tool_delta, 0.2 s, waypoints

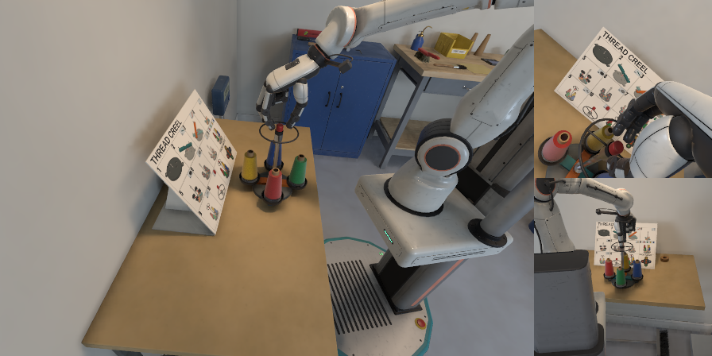R 72 395 698, 1 100 1, -100 1 -5, 33, tips 22 40 176, 34 93 177, 9 94 177, -14 60 83, -31 58 75. Base. Camera 666, 5 66 75, 100 -8 0

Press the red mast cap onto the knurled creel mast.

R499499486500500500517t499491501i499509500m500508501r500498507l501498506 B500500500
